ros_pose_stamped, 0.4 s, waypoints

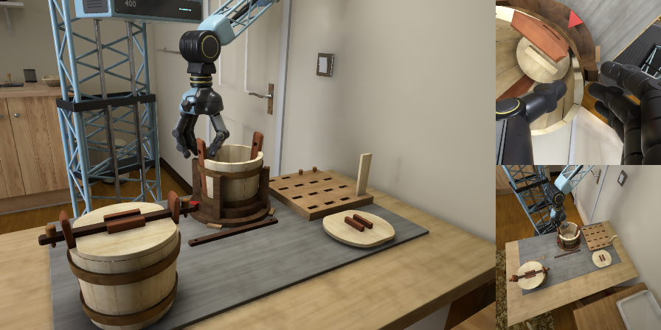R 439 -27 176, 3 0 -100, -95 -31 -3, 28, tips 0 -28 175, 30 37 178, 0 23 177, -30 36 178. Base. Camera 1130 -683 471, -59 73 -34, 77 63 3
pose: {position: {x: 0.4390, y: -0.0274, z: 0.1763}, orientation: {x: -0.810, y: 0.587, z: -0.010, w: 0.009}}
gripper: {position: 0.0279}
thumb: {thumb_x: 0.0000, thumb_y: -0.0279, thumb_z: 0.1751}
index: {index_x: 0.0303, index_y: 0.0366, index_z: 0.1779}
middle: {middle_x: 0.0000, middle_y: 0.0233, middle_z: 0.1767}
ring: {ring_x: -0.0303, ring_y: 0.0361, ring_z: 0.1782}
base: {forward: 0.0000, left: 0.0000, turn_left: 0.000}

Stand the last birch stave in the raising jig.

pose: {position: {x: 0.4381, y: -0.0275, z: 0.1832}, orientation: {x: -0.810, y: 0.587, z: -0.010, w: 0.009}}
gripper: {position: 0.0299}
thumb: {thumb_x: 0.0000, thumb_y: -0.0265, thumb_z: 0.1761}
index: {index_x: 0.0303, index_y: 0.0368, index_z: 0.1785}
middle: {middle_x: 0.0000, middle_y: 0.0269, middle_z: 0.1779}
ring: {ring_x: -0.0303, ring_y: 0.0369, ring_z: 0.1779}
base: {forward: 0.0000, left: -0.0001, turn_left: 0.000}
